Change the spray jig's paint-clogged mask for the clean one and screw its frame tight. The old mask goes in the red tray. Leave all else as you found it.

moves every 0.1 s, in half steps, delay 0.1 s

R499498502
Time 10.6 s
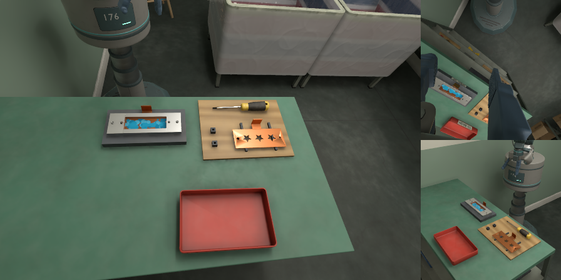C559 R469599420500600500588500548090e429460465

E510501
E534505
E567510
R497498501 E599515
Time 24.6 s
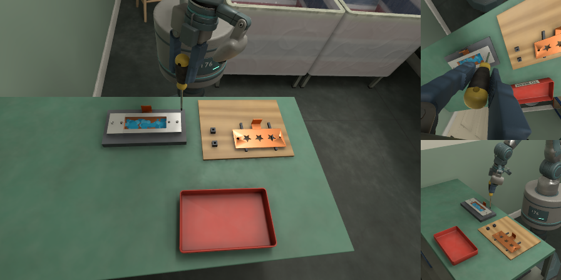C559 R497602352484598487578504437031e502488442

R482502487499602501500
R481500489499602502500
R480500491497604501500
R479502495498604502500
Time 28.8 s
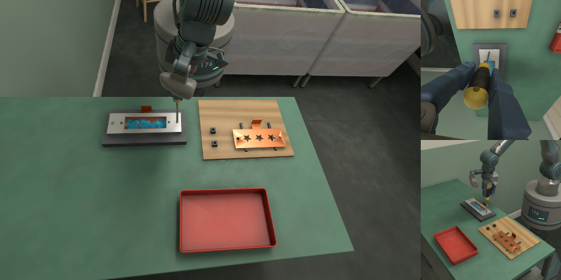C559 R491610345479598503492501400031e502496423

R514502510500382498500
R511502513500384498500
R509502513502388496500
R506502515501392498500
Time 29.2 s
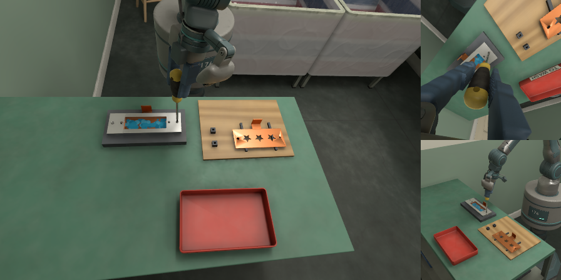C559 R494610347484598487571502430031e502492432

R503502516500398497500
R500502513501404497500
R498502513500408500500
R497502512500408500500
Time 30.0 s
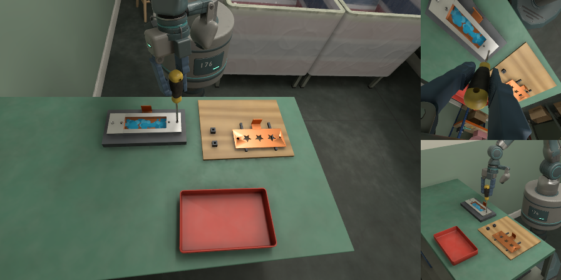C559 R492610352513598484577501564031e496490438

R486502506500390500500
R485502503498386501500
R487502499499384503500
R488500498498382502500
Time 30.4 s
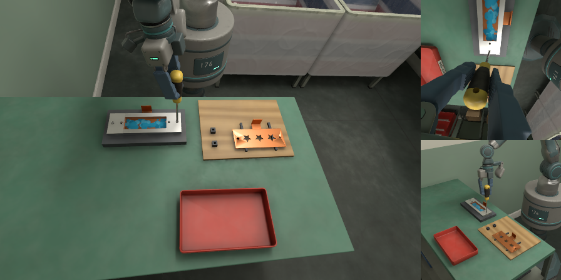C559 R489610352521598498504501600031e492492431

R488500495498384500500
R490500497498410499500
R496500500497456501500
hold
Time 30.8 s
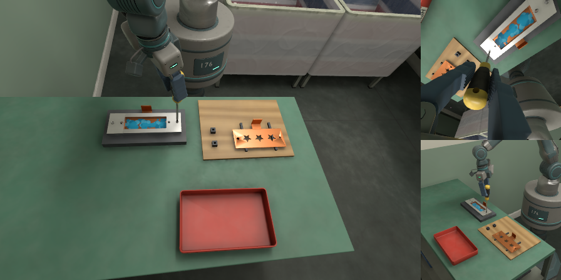C559 R487610351517598513436501577031e491497423

hold
hold
R500488500
R502476501500504500500
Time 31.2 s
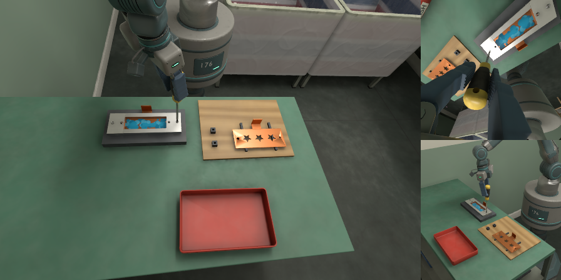C559 R487610351516598513435501576031e491497423

R502476504500516500500
R504486508500530500500
R507494508500548500500
R509496508500564500500
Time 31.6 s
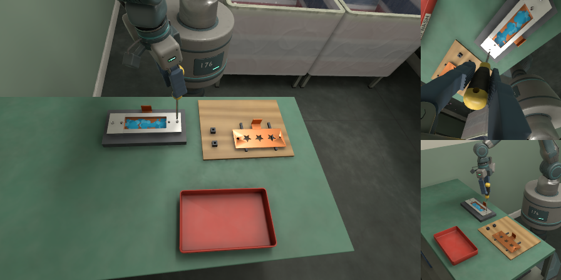C559 R487606352518598510448501585031e492495426

R511496508500580500500
R512496507499590502500
R515496505500598502500
R516498504500600500500
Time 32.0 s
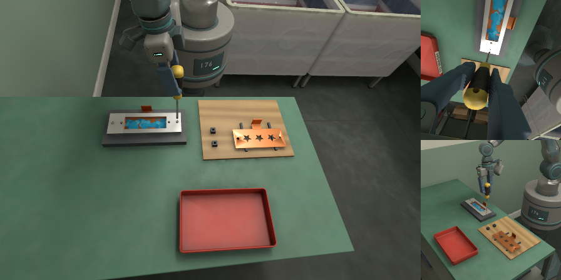C559 R490606353519598497508501600031e492492432

R514498500500602500500
R514496497500602500500
R513496494500602500500
R510496493499602501500
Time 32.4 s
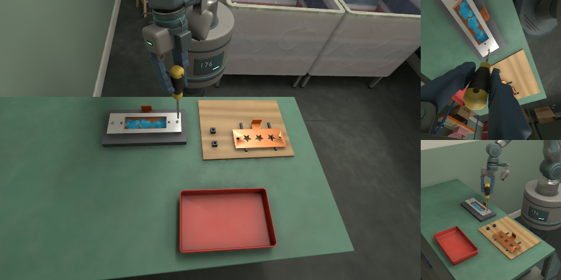C559 R493606352512598484575501566031e495489439

R507498490499600502500
R507496490500598500500
R503498488500598500500
R501496488498598502500
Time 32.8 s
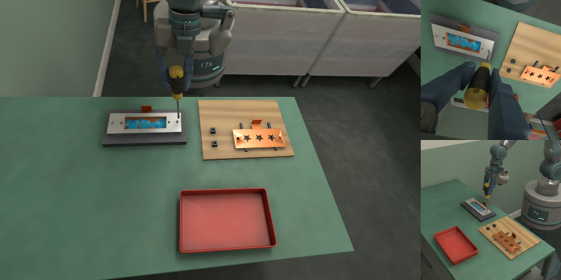C559 R494606349498598481600501498031e499489440

R499496488498598500500
R495498491500600500500
R493498490498602501500
R491496492498604501500
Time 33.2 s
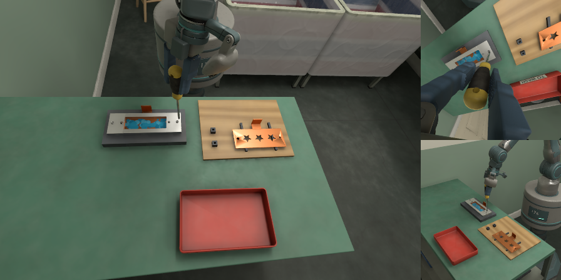C559 R494606346485598487572502431031e501490435

R490496494499604502500
R488498498499602502500
R487498500500602500500
R486496502500602500500
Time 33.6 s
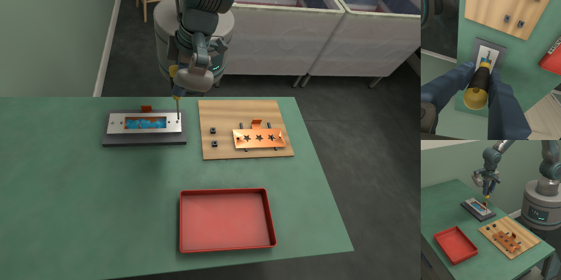C559 R491606345480598501503501400031e502494427

R486496505500598502500
R489496507499590502500
R492496506498576501500
R493498507500562500500
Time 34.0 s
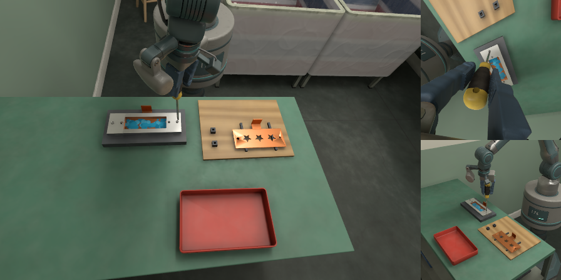C559 R488606345485598513437501422031e500497421

R495498507501544501500
R498496506500528500500
R501496506500514500500
hold
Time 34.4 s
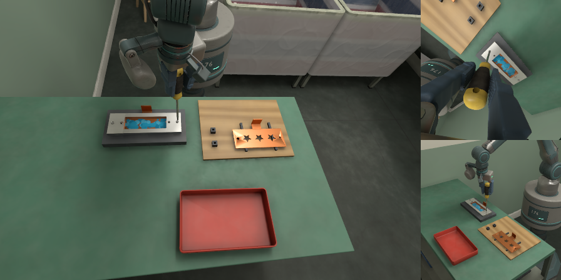C559 R487606346490598517417502444031e498499419

hold
R502498501500500500500
R501502503
R499506504502500501500
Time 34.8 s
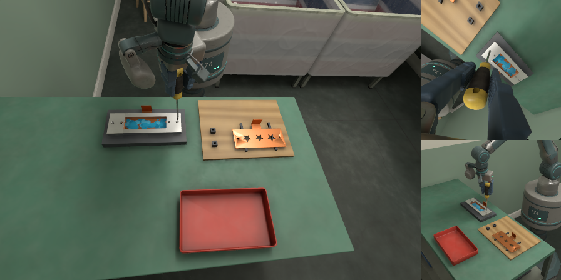C559 R487606346490598518417502445031e498499419

R499508504503500502500
R501506503
R501506503
R499508504
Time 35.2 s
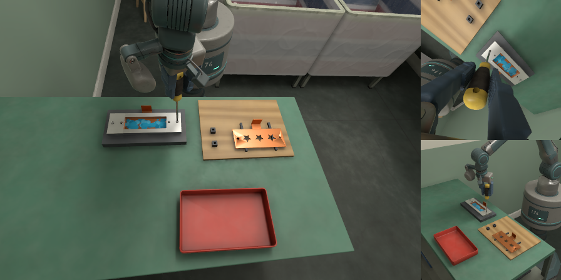C559 R487609346489597520417502445031e498500417

R501508503
R501506503
R501496503
hold
hold
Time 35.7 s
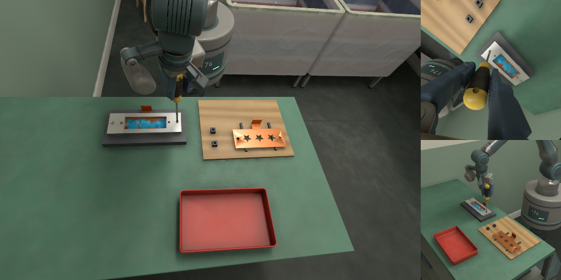C559 R487610346489597520417502445031e498500416

hold
hold
hold
R508500498500452500500
R516504494500404500500
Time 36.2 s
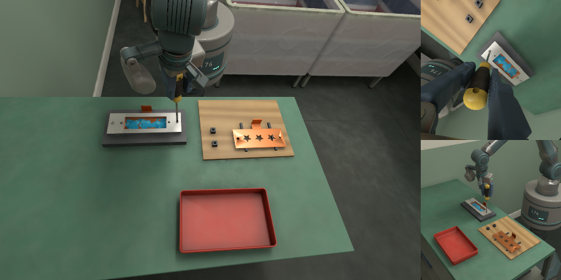C559 R487610346489598519419502442031e498500417

R520504496500384500500
R517504500500382497500
R513504505501384497500
R514504508502384498500
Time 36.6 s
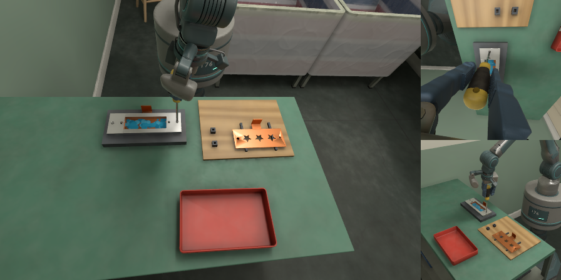C559 R491610345477597503491502400031e502497422

R514504510502382498500
R511504513500384498500
R508504515502390496500
R506504515503394497500
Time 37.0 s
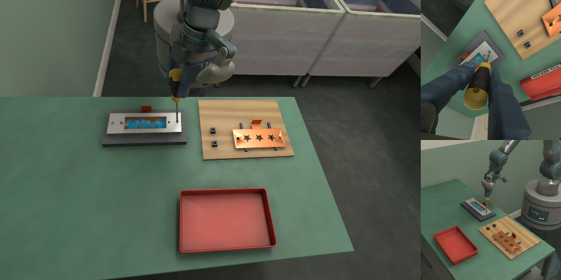C559 R493610347482597485570502429031e502492432

R504504515502400499500
R501504515502408499500
R499504515502410499500
R496504513502410500500
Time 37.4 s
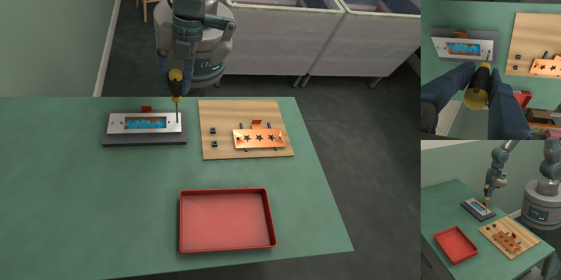C559 R494610349497597478600502494031e499489439

R496504514500410500500
R493504513500408500500
R491504512502402501500
R489504510502398501500
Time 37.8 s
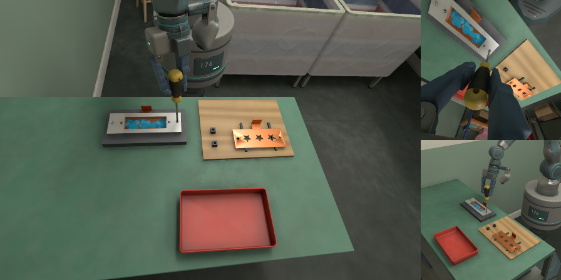C559 R492610352513597481580501559031e496489439

R488504508500392500500
R486504505500386500500
R486504502498382501500
R487504499498382500500
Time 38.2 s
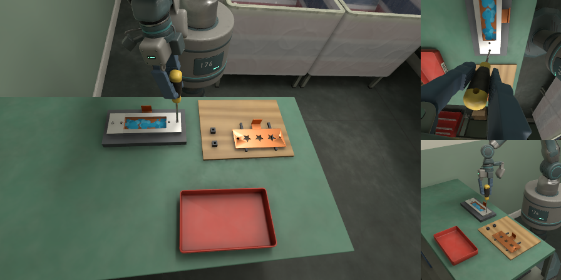C559 R489610352523597497511501599031e492492432

R488504498498382502500
R490502498498398502500
R495502502497442501500
hold
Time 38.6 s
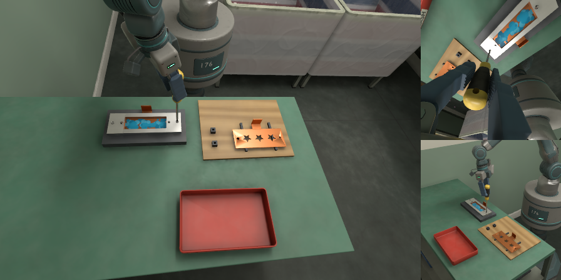C559 R487610351519597513438501578031e491497423

R499502504499496502500
R500502503
R500502503502500501500
R500500503
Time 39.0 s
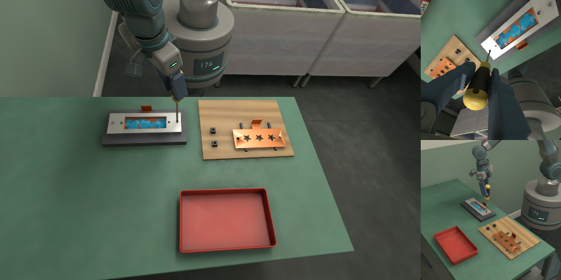C559 R487610351518597513435502576031e491497423

R499494502
R502488504501516498500
R509488511500558500500
R516492518499598502500
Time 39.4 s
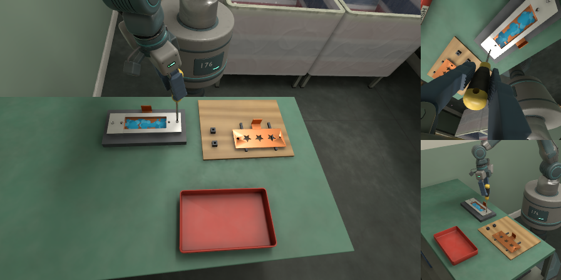C559 R487609351520597512443502582031e490497423

R520494514499614502500
R520496504500616500500
R518498498500616500500
R517496494500614500500
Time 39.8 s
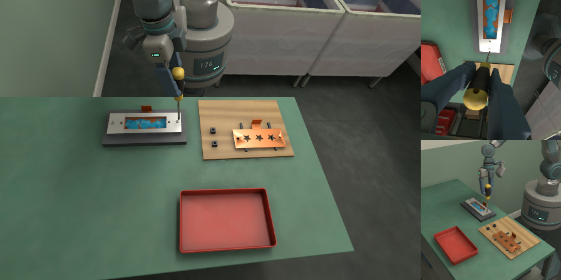C559 R491608353522597493524502597031e492492433

R516496492500608500500
R513496491500604500500
R509496489500598500500
R505498489499592502500
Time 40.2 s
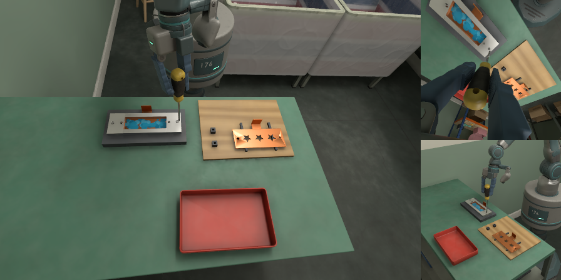C559 R494608351510597479587502550031e496489440

R503496488497590501500
R501496488498590499500
R499496488500590500500
R495498488500594500500
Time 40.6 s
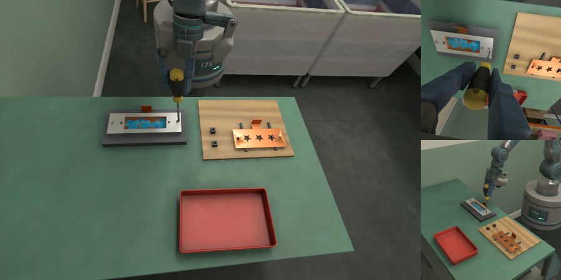C559 R494608348495597478599502484031e499489440

R491498490498598500500
R489496490498604501500
R487496492498612501500
R484496493500616503500
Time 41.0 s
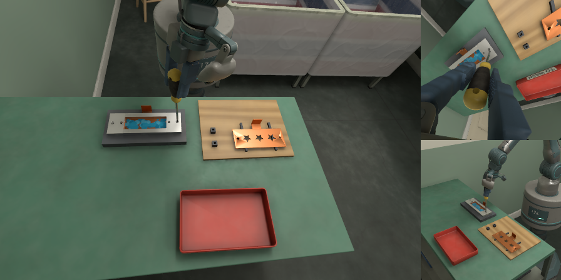C559 R493608345481597487561502421031e502491433

R482498498499616502500
R480498502499616502500
R481496508500618500500
R487496511500618500500
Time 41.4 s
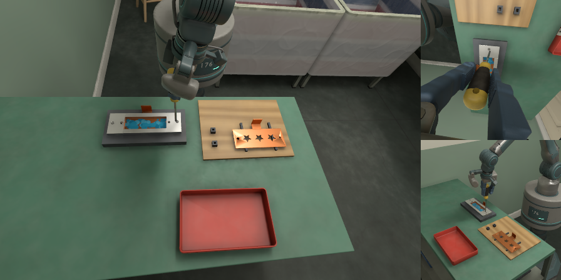C559 R489608344478597507478502402031e502496423

R492498513499616503500
R497500511499594503500
R498500507500548500500
R502502504500512500500
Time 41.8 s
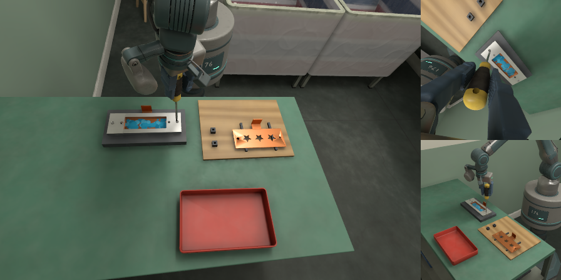C559 R487609346489597520417502444031e498500417

R502506504
R501506503
hold
hold
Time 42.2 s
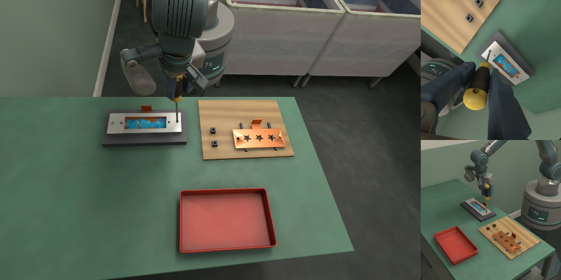C559 R487610346489597521417502445031e498501416

hold
R508500498497452501500
R518502495497404501500
R521502497499384502500
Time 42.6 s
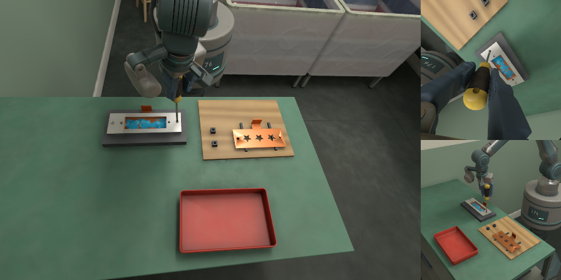C559 R488610345484597517432502427031e499500416

R518504501500382497500
R515504504501382497500
R514504507502382498500
R512504510502382498500
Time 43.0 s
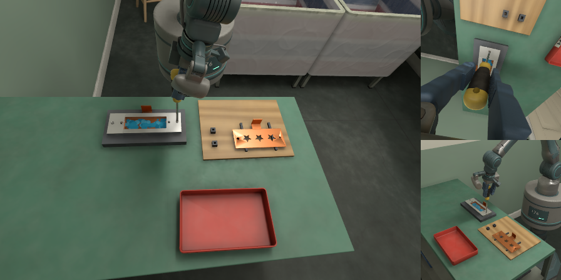C559 R492610345476597498513501401031e503496424

R511504513500382498500
R508504515501390498500
R505504517501398498500
R501504514502404499500
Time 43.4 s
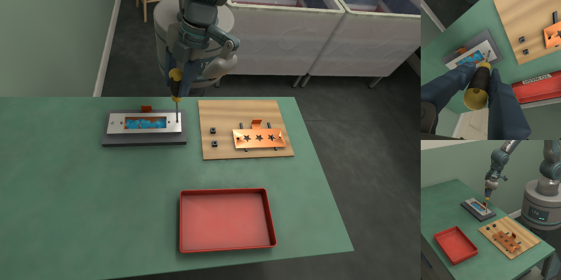C559 R493610348485597481582502443031e502491435

R501504513502410499500
R499504515503412501500
R496504515502412500500
R494504514500412500500
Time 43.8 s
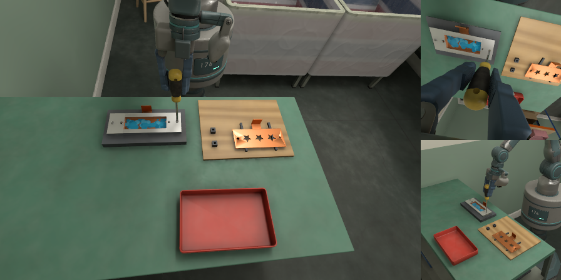C559 R493610350500597476600502508031e499489440

R494504513500412500500
R492504512501408503500
R490504510501404503500
R487504507502396501500
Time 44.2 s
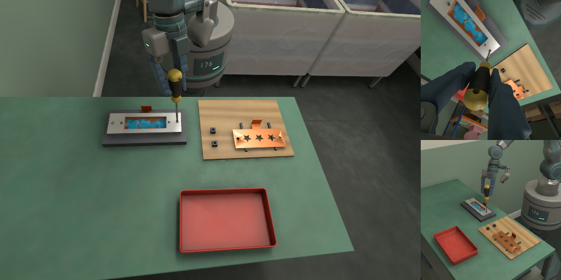C559 R492610352515597481573502568031e495489439

R486504505501386501500
R485504502498382501500
R485502500498382501500
R488502497498382502500
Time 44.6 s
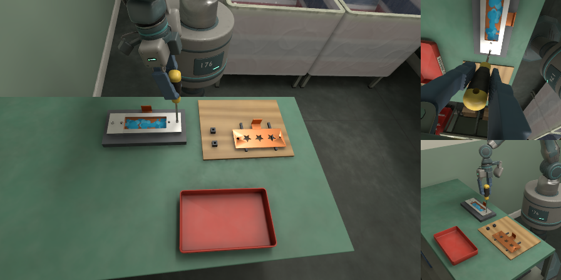C559 R488610352525597499497501600031e491493430

R492502497498386502500
R496502500497422501500
R498502503497468501500
hold
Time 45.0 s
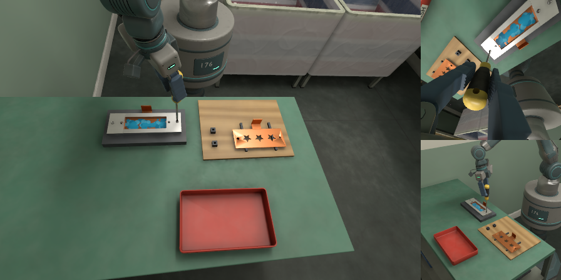C559 R487610351519597514436502577031e490498422

hold
R502494504
R502488504499508502500
R509488511499548502500
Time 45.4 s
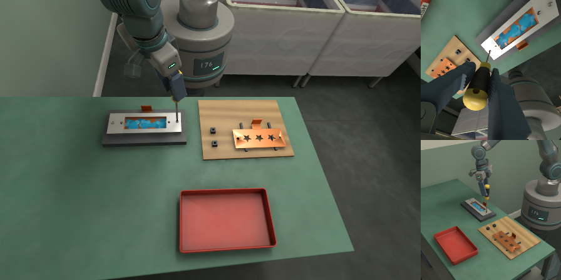C559 R487609351519597513436502577031e490497422

R516492518499592502500
R519494514499612502500
R519494507500616500500
R518496498500616500500
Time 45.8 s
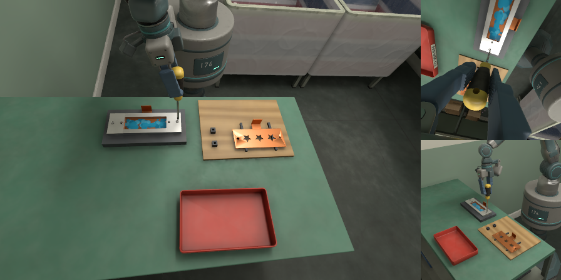C559 R490608353522597498498502600031e492493431

R518498496500614500500
R517498494500608500500
R514496492500602500500
R509496489500596500500
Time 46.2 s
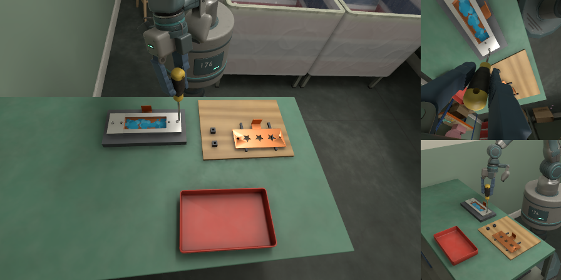C559 R493608352514597482573502568031e495489439

R506498489500592500500
R504496488499590502500
R502496488497592501500
R500496486498592500500
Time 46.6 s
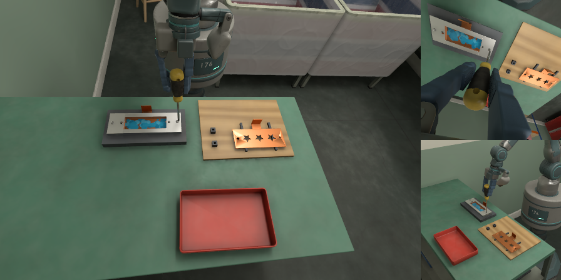C559 R494608349499597478600503506031e499489440

R498496486500596500500
R494498489500600500500
R490498491498604501500
R486498493498610501500
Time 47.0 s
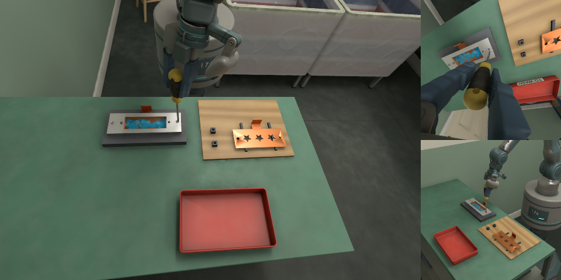C559 R493608345484597484578502438031e501491435

R485496493499614501500
R483496496499616502500
R482496502499616502500
R481498507500616500500
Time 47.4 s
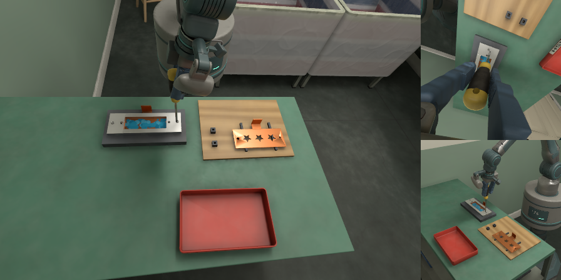C559 R490608344477597501504502400031e502495425

R485498511500618500500
R491498513501618502500
R498498513499602503500
R500500508499558501500
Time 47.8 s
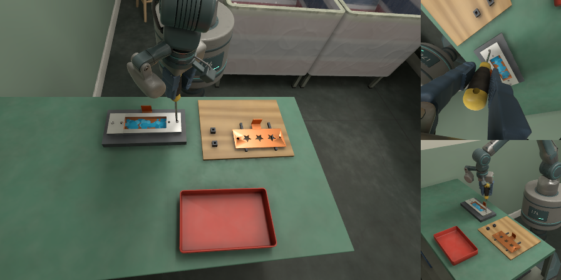C559 R487608345487597518426503433031e499499418

R501500506
R501504503
R501506503
R501506503
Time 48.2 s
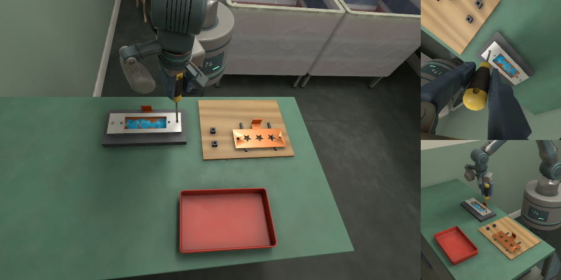C559 R487609346489597520416502445031e498500417

R501506503500500500500
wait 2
R501498503
R501490503
R501482506
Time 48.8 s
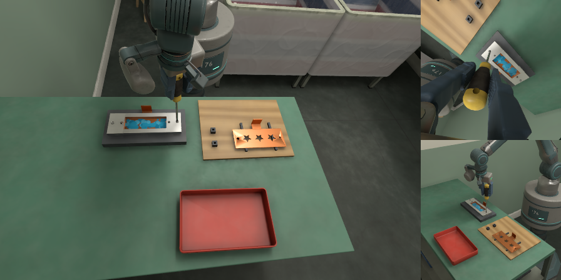C559 R487609346490597520416502445031e498500416

R503480507
hold
R501494503
hold
